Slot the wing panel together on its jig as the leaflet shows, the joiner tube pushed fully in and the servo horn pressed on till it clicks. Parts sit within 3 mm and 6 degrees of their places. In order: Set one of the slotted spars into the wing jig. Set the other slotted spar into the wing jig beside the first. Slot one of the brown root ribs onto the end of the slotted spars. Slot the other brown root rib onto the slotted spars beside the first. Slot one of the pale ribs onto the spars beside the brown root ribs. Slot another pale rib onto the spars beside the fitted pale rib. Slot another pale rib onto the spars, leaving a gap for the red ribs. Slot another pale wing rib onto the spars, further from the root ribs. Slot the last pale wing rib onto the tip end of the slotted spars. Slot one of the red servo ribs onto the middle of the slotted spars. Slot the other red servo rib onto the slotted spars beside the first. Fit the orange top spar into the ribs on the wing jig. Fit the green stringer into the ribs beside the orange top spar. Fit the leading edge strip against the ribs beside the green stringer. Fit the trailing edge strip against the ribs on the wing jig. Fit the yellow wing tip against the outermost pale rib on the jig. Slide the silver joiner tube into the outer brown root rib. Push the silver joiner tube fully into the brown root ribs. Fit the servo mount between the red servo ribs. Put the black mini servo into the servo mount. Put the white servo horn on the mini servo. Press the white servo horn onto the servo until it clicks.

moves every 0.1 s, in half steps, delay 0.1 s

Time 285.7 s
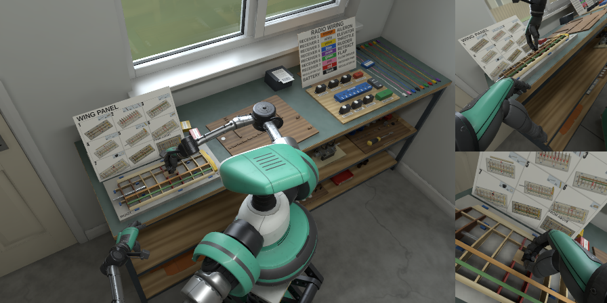C548 R450798485487597480446510584008t516535624i524557625m506556625r490543556l478542551e545745514 L431809406523593527510526404096t515512623i521394624m504394625r487393622l472396602e456750298

R501502496516500501500
R500502494519500500500
R499504491515500499500
R499504496509500499500
hold
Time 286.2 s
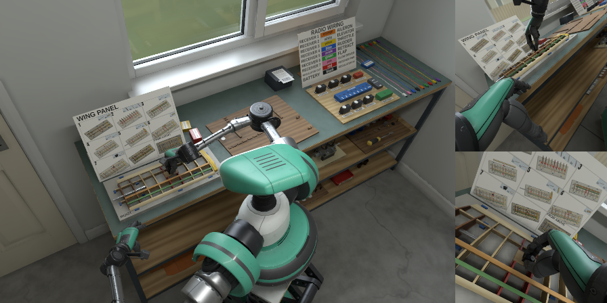C548 R450798484487599492446499584007t515535624i524557625m506556625r490543556l478542551e542745513 L431809406523593527510526404096t515512623i521394624m504394625r487393622l472396602e456750298

Rt500514496i498492497
hold
hold
hold
hold
R499500502489498501500
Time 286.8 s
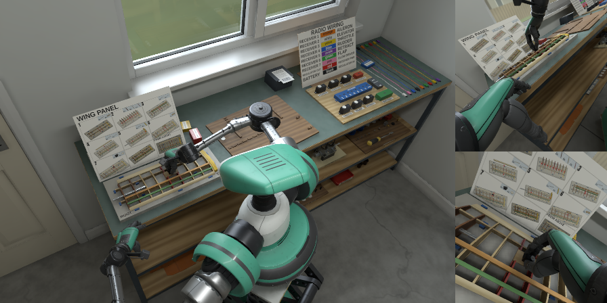C548 R450798484487599493446499584007t515535624i523557625m506557625r490543556l478542551e542744513 L431809406523593527510526404096t515512623i521394624m504394625r487393622l472396602e456750298

R500496506479496499500
R499498508481498500500
R500500506487500502500
hold
R501500504
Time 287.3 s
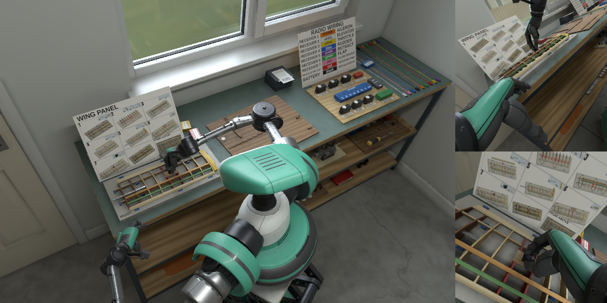C548 R449798485487597480445510583008t514535624i523557625m506557625r490543556l478542551e545745514 L431809406523593527510526404096t515512623i521394624m504394625r487393622l472396602e456750298

R502500501506498500500
R501502498513498498500
R500502494517500500500e482490496
R501502492517500500500
R500502494513500500500
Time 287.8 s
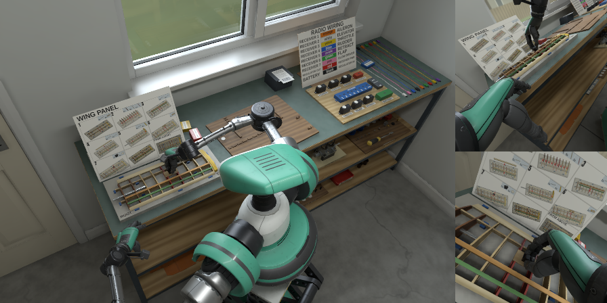C548 R450799485487599489445502583008t515535624i523557625m506557625r490543556l478542551e544745514 L431809406523593527510526404096t515512623i521394624m504394625r487393622l472396602e456750298

hold
hold
hold
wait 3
Rt501507498i500497499m500497499
Rt501500500i500499500m500499500
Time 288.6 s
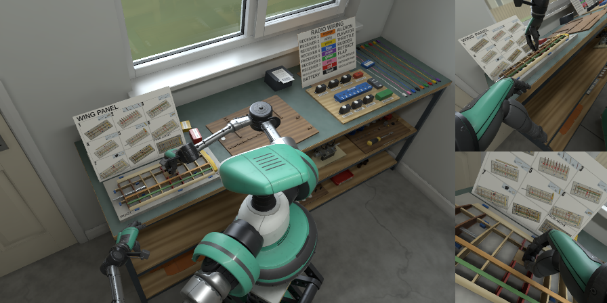C548 R449799485487599493445499583008t515534625i523557625m506557625r490543556l478542551e542744513 L431809406523593527510526404096t515512623i521394624m504394625r487393622l472396602e456750298

Rt500499500i500501500m500501500
Rt500499500i500502500m500502500
Rt499499500i500503500m500503500
Rt500498500i500503500m500503500
Rt500496500i500504500m500506500r500499504l500499501
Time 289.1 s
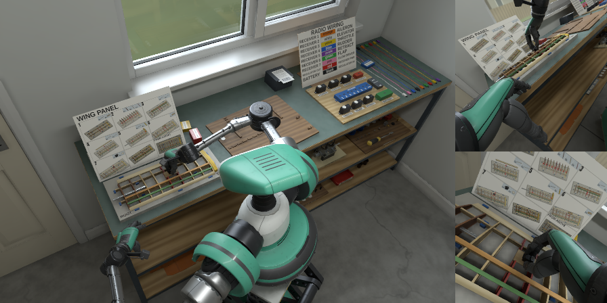C548 R449799485487599493445499583013t515532625i524560625m506559625r490543556l478542551e542744513 L431809406523593527510526404096t515512623i521394624m504394625r487393622l472396602e456750298

Rt500498500l501497503
Rm500503500r500498507l501498505
Ri500501500l500499503
Rr500500504l500500502
R500498500r500500502l500500502
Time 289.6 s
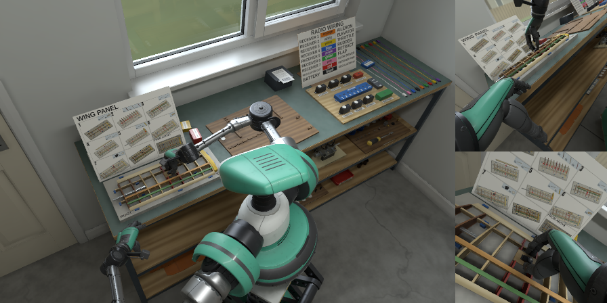C548 R449799485487599493445499583019t515530625i524563625m506564625r490541563l478539556e542744513 L431809406523593527510526404096t515512623i521394624m504394625r487393622l472396602e456750298

Rr500500502
hold
Rr500500502l500500502
Rr500499501
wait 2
R500486500
R502474501
R502464501
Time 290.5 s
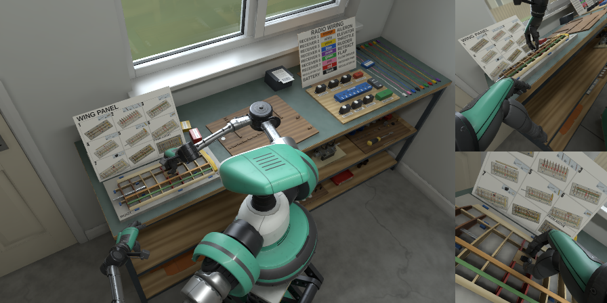C548 R449797485487599493445499583019t515530625i524563625m506564625r490540566l478539559e542744513 L431809406523593527510526404096t515512623i521394624m504394625r487393622l472396602e456750298

R501462498
R498474499
R500490500
R500498500
hold
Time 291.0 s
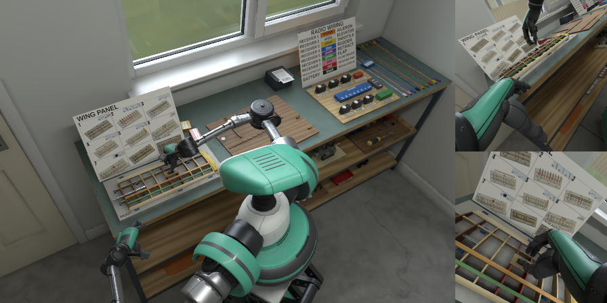C548 R450791485487599493445499583019t515530625i524563625m506564625r490540566l478539559e542741514 L431809406523593527510526404096t515512623i521394624m504394625r487393622l472396602e456750298

Ri500501500
Rt500496501i500507502m500497498
Rt500483502i498520503m499485486
Rt500469501i496531501m499479468
Rt501464498i493533497m499486459
Rt500473496i494523496m501496467
Ri495512496m501500481
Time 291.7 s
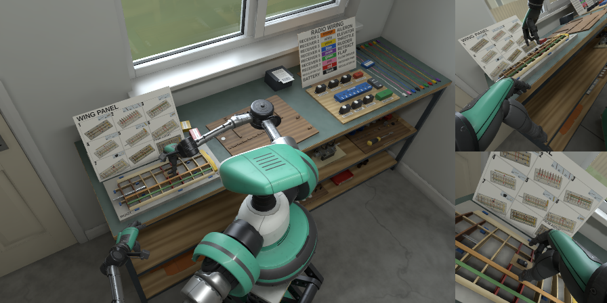C548 R449791485487599493445499583052t515502627i520594627m505543594r490540566l478539559e542741514 L431809406523593527510526404096t515512623i521394624m504394625r487393622l472396602e456750298

Rt500494498m501499492
Rm500499496
R503500503i500503499
R519500519501500498500
R540500537t500502501i500501500
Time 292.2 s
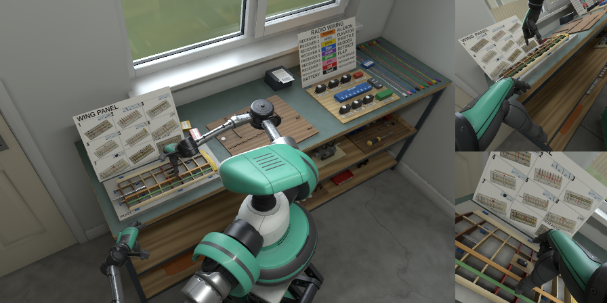C548 R450791485487599493445499583071t515488623i515603625m506544575r490540566l478539559e544742514 L431809406523593527510526404096t515512623i521394624m504394625r487393622l472396602e456750298

R561500557499498496500t500501501i500501500e577494516
R574500572500498494500t500503501i500499500e593494513
R579500578e601498508
R579502576502500494500t500503501i500498501
R578502576502500494500t500503501
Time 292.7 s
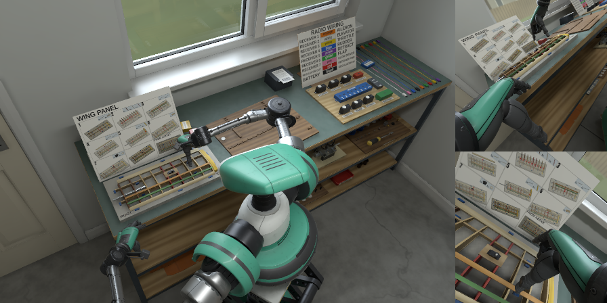C548 R465791500491599493444500583068t515490624i515600625m506544574r490540566l478539559e562741517 L431809406523593527510526404096t515512623i521394624m504394625r487393622l472396602e456750298

R574498574500500494500t500507502i500497501m500500499r500501499
R568500566500500494500t500502500i500499500m501500500r500501500
R561500557502500494500t500506500i500494500r500500501
R549500547t500508499i500492499r500500501
R541500540501500496500t500508498
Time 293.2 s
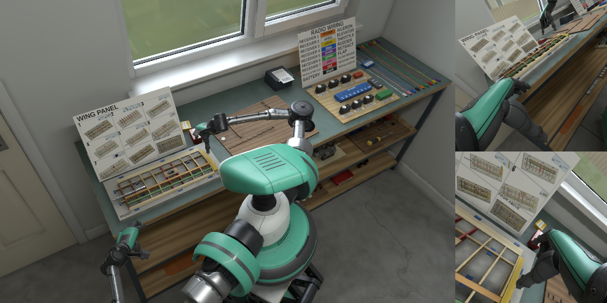C548 R483792519495600494444502583059t515496625i515595627m507544574r490541566l478539559e584743515 L431809406523593527510526404096t515512623i521394624m504394625r487393622l472396602e456750298

R536500536t500509493m499500500
R533500533t500505495i500495491
R532500530501500498500t500504493
R530500529t500504492i500494489
R530500529501500496500t500505491i500494490
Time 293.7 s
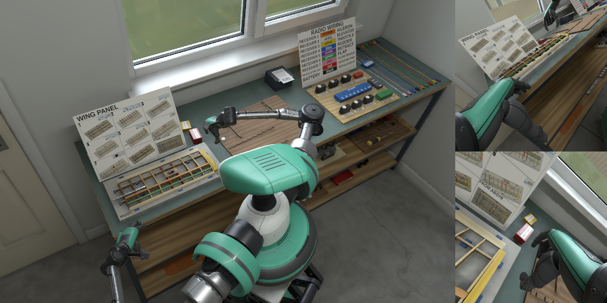C548 R492792529497600495444503582041t515508619i515584620m506544574r490540566l478539559e594743512 L431809406523593527510526404096t515512623i521394624m504394625r487393622l472396602e456750298

R530502529t500507491i500494491
R530504529501500498500t500506493i501491494
R530510529501500498500t501507496i501495497
R532524530t502510498i501494499
R532536530499500497500t501505500i501495500
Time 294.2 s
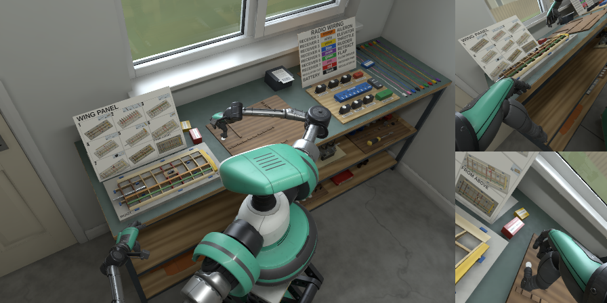C548 R500793537500600495443503582027t516517607i516574608m506544574r490540566l478539559e600744509 L431809406523593527510526404096t515512623i521394624m504394625r487393622l472396602e456750298

R524542523
R514538513501500498500i501496500
R507528505t500501500i500497500
R504514501
R502506501t500504500
